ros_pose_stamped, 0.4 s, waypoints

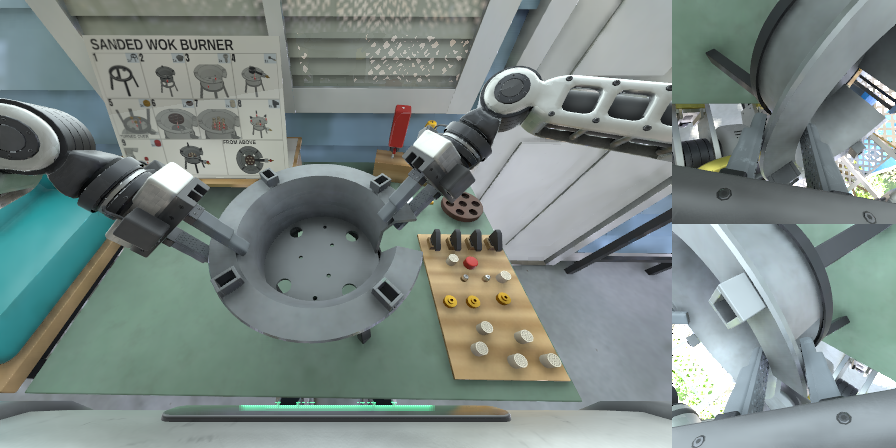R 344 -92 221, -38 62 -69, 17 -68 -71, 31. L 277 149 222, -16 -65 -75, 22 -76 61, 33. Base. Head 0 52. Camera 116 0 496, 61 0 -79, 0 -100 0
right_pose: {position: {x: 0.3441, y: -0.0920, z: 0.2207}, orientation: {x: -0.905, y: -0.153, z: 0.146, w: 0.369}}
right_gripper: {position: 0.0306}
left_pose: {position: {x: 0.2766, y: 0.1492, z: 0.2224}, orientation: {x: 0.931, y: 0.077, z: -0.114, w: 0.337}}
left_gripper: {position: 0.0331}
base: {forward: 0.0000, left: 0.0000, turn_left: 0.000}
head: {pan: 0.000, tilt: 0.908}

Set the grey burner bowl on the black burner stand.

right_pose: {position: {x: 0.3421, y: -0.0900, z: 0.2158}, orientation: {x: -0.907, y: -0.154, z: 0.142, w: 0.365}}
right_gripper: {position: 0.0569}
left_pose: {position: {x: 0.2756, y: 0.1481, z: 0.2175}, orientation: {x: 0.933, y: 0.077, z: -0.114, w: 0.333}}
left_gripper: {position: 0.0518}
base: {forward: -0.0002, left: 0.0000, turn_left: 0.000}
head: {pan: 0.002, tilt: 0.906}
